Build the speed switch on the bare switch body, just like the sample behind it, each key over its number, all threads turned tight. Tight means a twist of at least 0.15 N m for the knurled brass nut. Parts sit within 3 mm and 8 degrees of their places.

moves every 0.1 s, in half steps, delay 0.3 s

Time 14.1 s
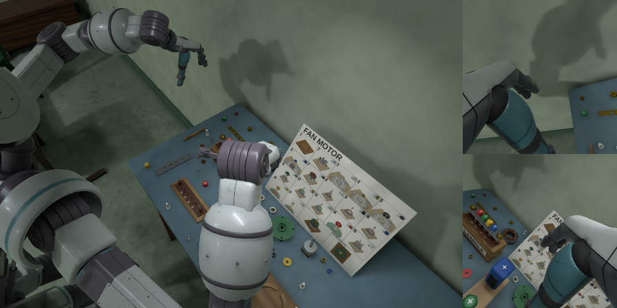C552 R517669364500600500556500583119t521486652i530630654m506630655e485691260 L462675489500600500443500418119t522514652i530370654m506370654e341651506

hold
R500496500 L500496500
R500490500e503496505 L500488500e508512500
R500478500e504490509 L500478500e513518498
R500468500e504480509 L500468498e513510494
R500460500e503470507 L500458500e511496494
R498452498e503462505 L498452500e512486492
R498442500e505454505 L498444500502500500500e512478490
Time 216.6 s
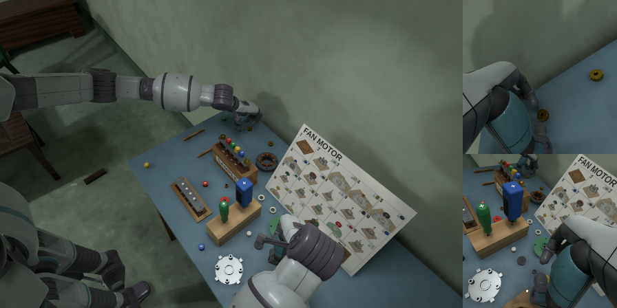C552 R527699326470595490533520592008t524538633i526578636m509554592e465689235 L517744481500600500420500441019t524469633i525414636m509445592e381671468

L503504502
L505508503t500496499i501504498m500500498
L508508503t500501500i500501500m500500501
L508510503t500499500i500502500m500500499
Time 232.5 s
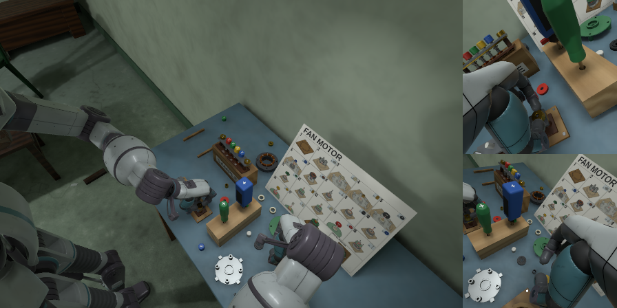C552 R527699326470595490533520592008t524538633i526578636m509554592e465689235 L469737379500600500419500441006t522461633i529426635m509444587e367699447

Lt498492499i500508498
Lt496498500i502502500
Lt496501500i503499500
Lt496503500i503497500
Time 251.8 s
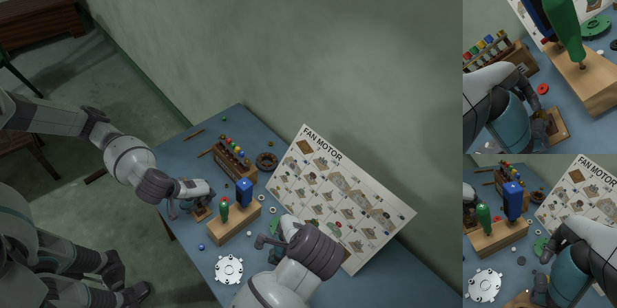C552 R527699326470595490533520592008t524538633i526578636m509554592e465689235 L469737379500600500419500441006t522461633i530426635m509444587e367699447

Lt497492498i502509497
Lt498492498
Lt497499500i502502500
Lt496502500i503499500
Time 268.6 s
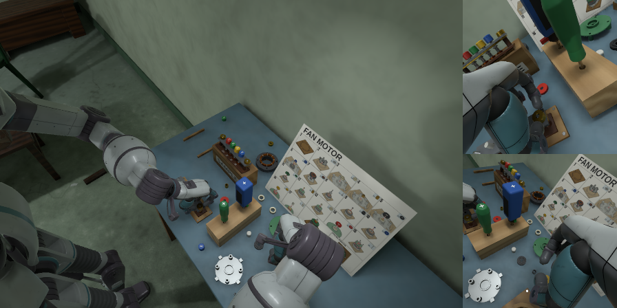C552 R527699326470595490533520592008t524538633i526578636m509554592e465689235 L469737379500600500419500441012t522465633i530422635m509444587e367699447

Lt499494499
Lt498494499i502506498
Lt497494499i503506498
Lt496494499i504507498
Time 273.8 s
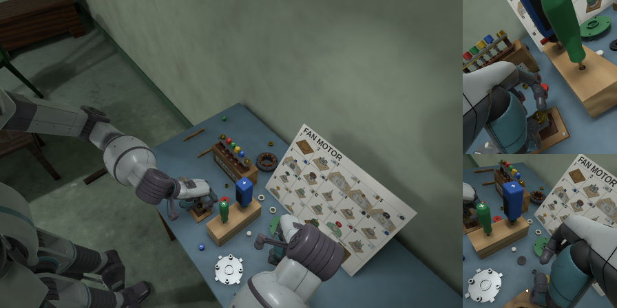C552 R527699326470595490533520592008t524538633i526578636m509554592e465689235 L469737379500600500419500441000t513457633i538430635m509444587e367699447

Lt509505500i491494500
Lt513504500i488495500
hold
Lt506499500i495503499
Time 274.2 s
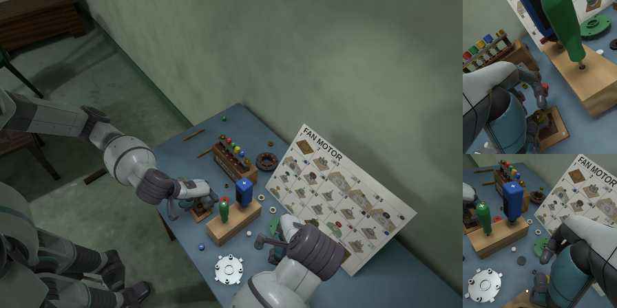C552 R527699326470595490533520592008t524538633i526578636m509554592e465689235 L469737379500600500419500441007t512462633i538426635m509444587e367699447

Lt502495499i498507498
Lt502492498i500509498
Lt500493499
Lt499494499i502506499
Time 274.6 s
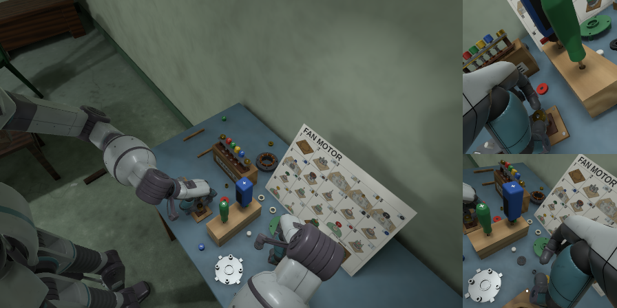C552 R527699326470595490533520592008t524538633i526578636m509554592e465689235 L469737379500600500419500441010t524464633i527423634m509444587e367699447

Lt498494499i503506498
Lt497494498i504507498
Lt495493498i504507497
Lt495492498i504508497
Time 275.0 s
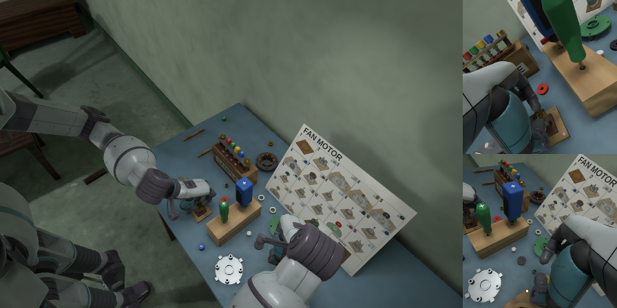C552 R527699326470595490533520592008t524538633i526578636m509554592e465689235 L469737379500600500419500441007t523462634i528426635m509444587e367699447

Lt496492498i503508497
Lt498492498i502508497
Lt499492499
Lt497499500i503501500
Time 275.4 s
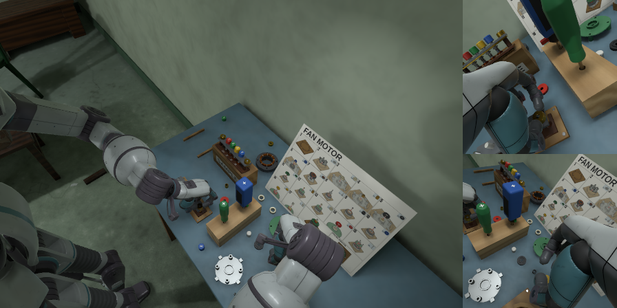C552 R527699326470595490533520592008t524538633i526578636m509554592e464689235 L469737379500600500419500441003t517459633i534428635m509444587e367699447

Lt495502500i503498500
Lt496504500i503497500
Lt500505500i499495500
Lt508505500i494494500
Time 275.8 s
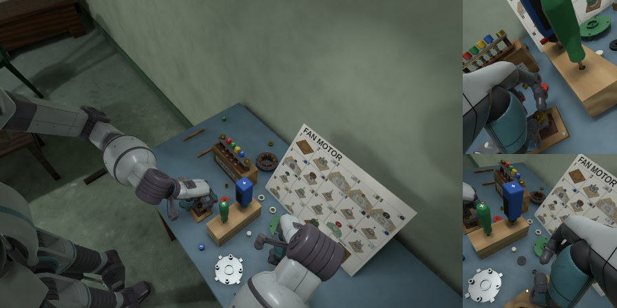C552 R527699326470595490533520592008t524538633i526578636m509554592e465689235 L469737379500600500419500441000t513457633i538431634m509444587e367699447

Lt512505500i489494500
Lt512504500i489496500
Lt507500500i493500500
Lt504496499i498505499
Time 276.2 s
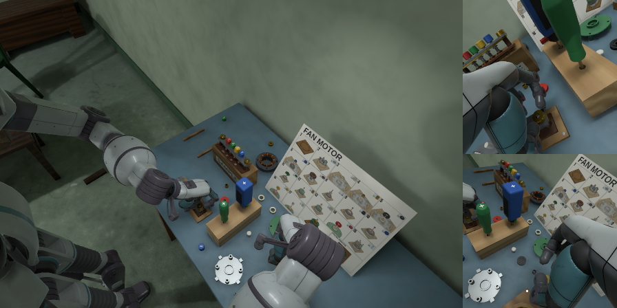C552 R527699326470595490533520592008t524538633i526578636m509554592e465689235 L469737379500600500419500441008t515463633i536424635m509444587e367699447

Lt502493498i500508498
Lt500493498i501508498
Lt499494499
Lt498494499i502506498
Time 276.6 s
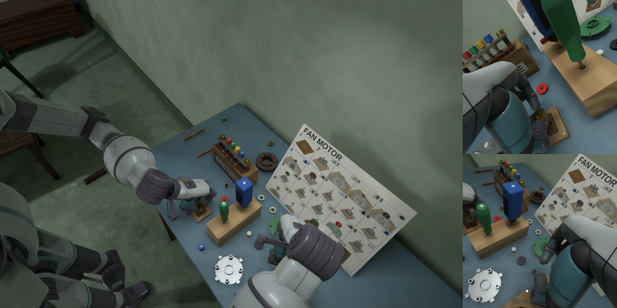C552 R527699326470595490533520592008t524538633i526578636m509554592e465689235 L469737379500600500419500441009t524463633i527424634m509444587e367699447

Lt497494498i503506498
Lt496493498i504507498
Lt495493498i504508498
Lt496492499i504508498
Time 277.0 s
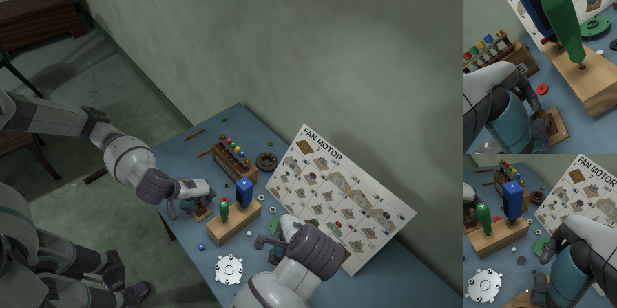C552 R527699326470595490533520592008t524538633i526578636m509554592e465689235 L469737379500600500419500441006t523461633i529426635m509444587e367699447

Lt496492499i503508498
Lt497492498
Lt495498499i502502499
Lt495501499i503499499
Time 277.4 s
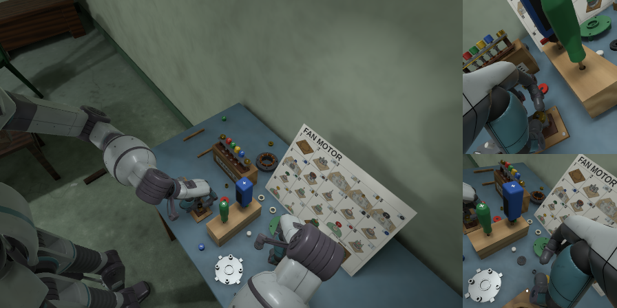C552 R527699326470595490533520592008t524538633i526578636m509554592e465689235 L469737379500600500419500441003t517459634i535428635m509444587e367699447

Lt495503500i503497500
Lt498504500i501496500
Lt504505500i496494500
L500500500t511505500i491494500
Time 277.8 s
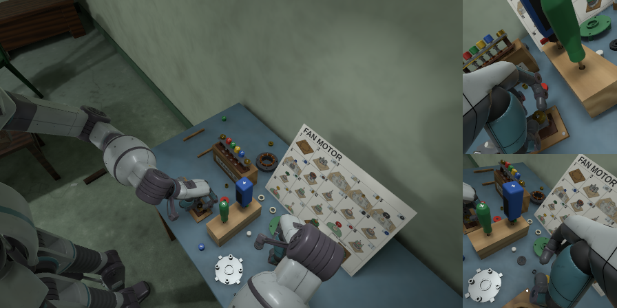C552 R527699326470595490533520592008t524538633i526578636m509554592e464689235 L469737379500600500419500441001t512458633i539430635m509444587e367699447

Lt513504500i489495500
Lt510501500i492499500
Lt505498500i496504499
Lt502494499i499508498
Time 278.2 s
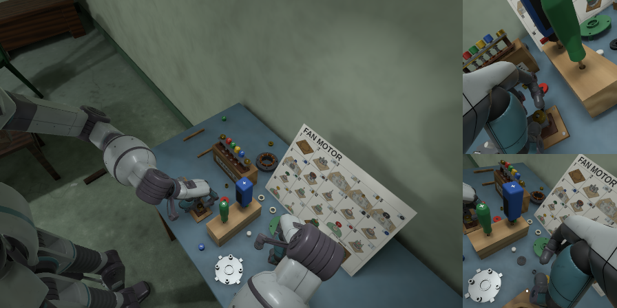C552 R527699326470595490533520592008t524538633i526578636m509554592e465689235 L469737379500600500419500441010t517464633i534423635m509444587e367699447

Lt501493498i500508498
Lt499494499
Lt498494499i501506498
Lt497494499i503506498
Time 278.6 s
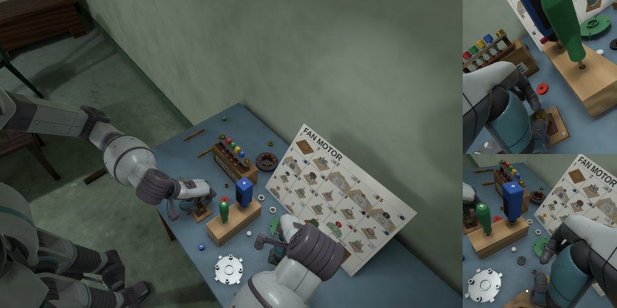C552 R527699326470595490533520592008t524538633i526578636m509554592e465689235 L469737379500600500419500441008t525462633i527425634m509444587e367699447

Lt496493498i504507498
Lt496493498i505508498
Lt496493498i504508497
Lt496492498i503508497
Lt496492498i501508497
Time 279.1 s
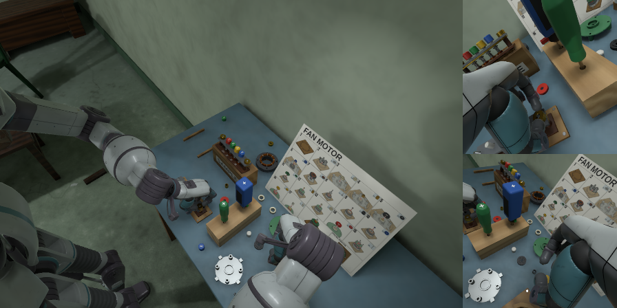C552 R527699326470595490533520592008t524538633i526578636m509554592e465689235 L469737379500600500419500441006t521461633i530426635m509444587e367699447

Lt497492498
Lt495499500i503500500
Lt494502500i503497500
Lt496503500
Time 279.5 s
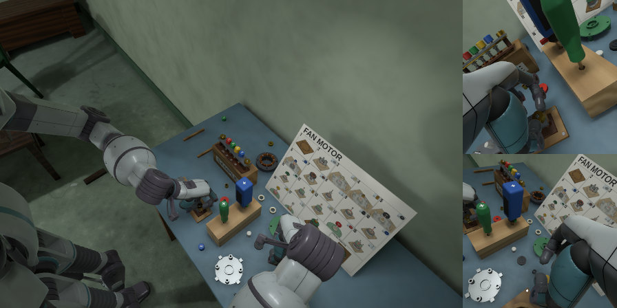C552 R527699325470595490533520592008t524538633i526578636m509554592e465689235 L469737379500600500419500441002t516459633i536429635m509444587e367699447

Lt502505500i499495500
Lt509505500i493494500
Lt513505500i489494500
Lt511503500i490497500
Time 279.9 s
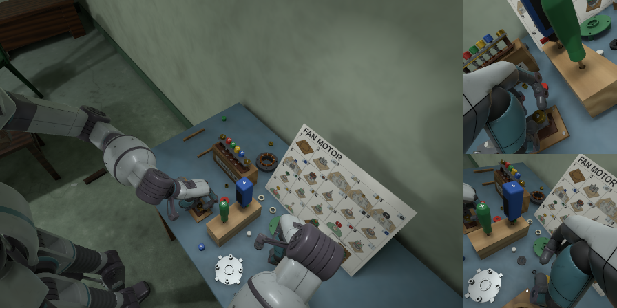C552 R527699326470595490533520592008t524538633i526578636m509554592e465689235 L469737379500600500419500441003t510459633i540428635m509444587e367699447

Lt507500499i494502499
Lt503495499i498506498
Lt501492499i500509498
Lt499493499
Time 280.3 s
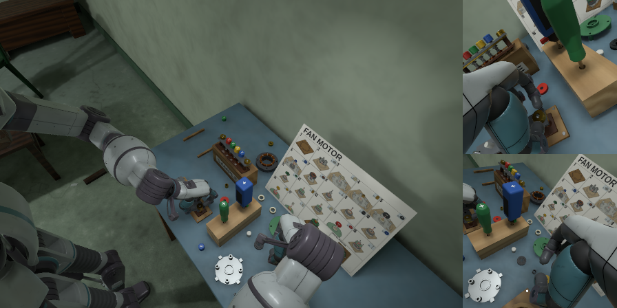C552 R527699326470595490533520592008t524538633i526578636m509554592e465689235 L469737379500600500419500441012t522465633i530421635m509444587e367699447

hold
Lt497494499i502506498
Lt497494498i504507497
Lt496493498i505507497
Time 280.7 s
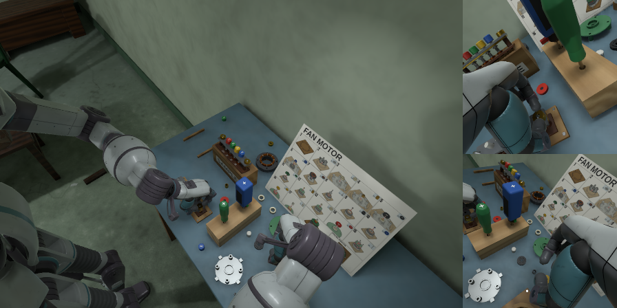C552 R527699326470595490533520592008t524538633i526578636m509554592e465689235 L469737379500600500419500441007t524462633i527425635m509444587e367699447

Lt495493498i504508497
Lt495492498i503509497
Li502508498
Lt497492499i501508498
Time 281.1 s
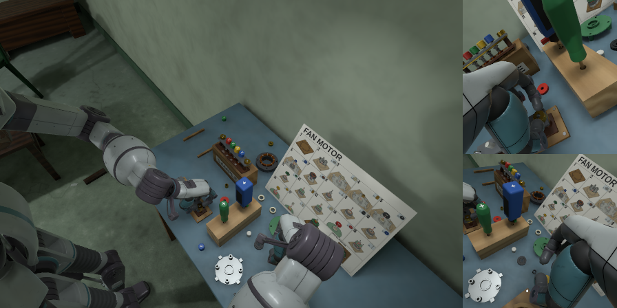C552 R527699326470595490533520592008t524538633i526578636m509554592e465689235 L469737379500600500419500441005t520460633i532426635m509444587e367699447

Lt495498500i502502500
Lt494501500i503498500
Lt495503500i503497500
Lt500505500i501495500
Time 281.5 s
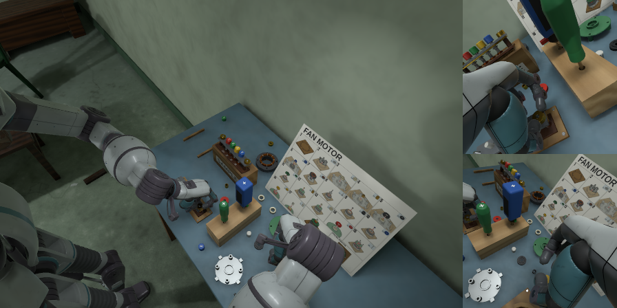C552 R527699325470595490533520592008t524538633i526578636m509554592e465689235 L469737379500600500419500441001t515458634i537430635m509444587e367699447

Lt506505500i495494500
Lt512505500i490494500
Lt512503500i488496500
Lt508501499i492500499
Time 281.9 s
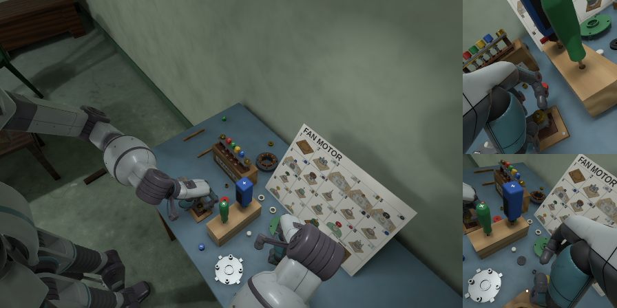C552 R527699326470595490533520592008t524538633i526578636m509554592e465689235 L469737379500600500419500441006t511461633i540427635m509444587e367699447

Lt504497499i497505498
Lt502493499i500508498
Lt500493499i501508498
Lt499494499
